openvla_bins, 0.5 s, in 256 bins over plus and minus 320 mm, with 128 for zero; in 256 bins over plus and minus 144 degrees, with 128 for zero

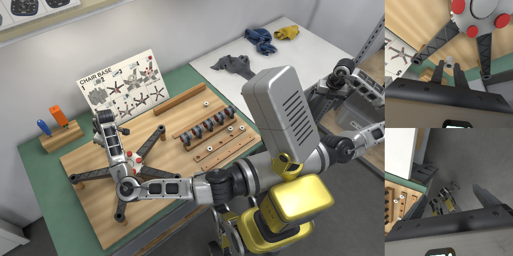R 582 -107 1137, 0 58 81, 96 23 -17, 110. L -388 64 1121, -29 49 82, -28 78 -56, 24. Base. Camera 1124, -1 -58 -81

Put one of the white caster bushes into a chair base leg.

128 128 128 128 128 128 255 92 161 107 128 120 119 45 128 128 128
